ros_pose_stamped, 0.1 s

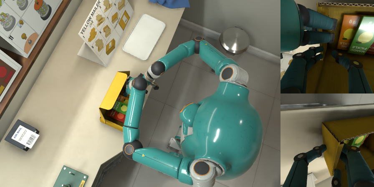R 452 -108 856, 33 34 -88, -3 94 35, 5, tips 0 -9 142, 12 12 145, -12 13 145. L 495 -84 913, 30 -18 -94, 3 98 -18, 19, tips 0 19 145, 12 -17 146, -12 -18 147. Base. Camera 337 452 2390, 5 -34 -94, -92 -37 9
right_pose: {position: {x: 0.4523, y: -0.1081, z: 0.8563}, orientation: {x: 0.012, y: 0.970, z: 0.177, w: 0.166}}
right_gripper: {position: 0.0053}
right_thumb: {thumb_x: 0.0000, thumb_y: -0.0094, thumb_z: 0.1418}
right_index: {index_x: 0.0115, index_y: 0.0125, index_z: 0.1454}
right_middle: {middle_x: -0.0115, middle_y: 0.0135, middle_z: 0.1452}
left_pose: {position: {x: 0.4950, y: -0.0845, z: 0.9133}, orientation: {x: 0.001, y: 0.984, z: -0.090, w: 0.155}}
left_gripper: {position: 0.0189}
left_thumb: {thumb_x: 0.0000, thumb_y: 0.0187, thumb_z: 0.1454}
left_index: {index_x: 0.0115, index_y: -0.0169, index_z: 0.1459}
left_middle: {middle_x: -0.0115, middle_y: -0.0178, middle_z: 0.1468}
base: {forward: 0.0000, left: 0.0000, turn_left: 0.000}

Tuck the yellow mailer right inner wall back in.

right_pose: {position: {x: 0.4522, y: -0.1081, z: 0.8523}, orientation: {x: 0.012, y: 0.970, z: 0.180, w: 0.164}}
right_gripper: {position: 0.0000}
right_thumb: {thumb_x: 0.0000, thumb_y: -0.0065, thumb_z: 0.1411}
right_index: {index_x: 0.0115, index_y: 0.0093, index_z: 0.1443}
right_middle: {middle_x: -0.0115, middle_y: 0.0053, middle_z: 0.1416}
left_pose: {position: {x: 0.4946, y: -0.0814, z: 0.8962}, orientation: {x: 0.002, y: 0.985, z: -0.075, w: 0.153}}
left_gripper: {position: 0.0224}
left_thumb: {thumb_x: 0.0000, thumb_y: 0.0191, thumb_z: 0.1451}
left_index: {index_x: 0.0115, index_y: -0.0229, index_z: 0.1508}
left_middle: {middle_x: -0.0115, middle_y: -0.0179, middle_z: 0.1472}
base: {forward: -0.0002, left: 0.0000, turn_left: 0.000}
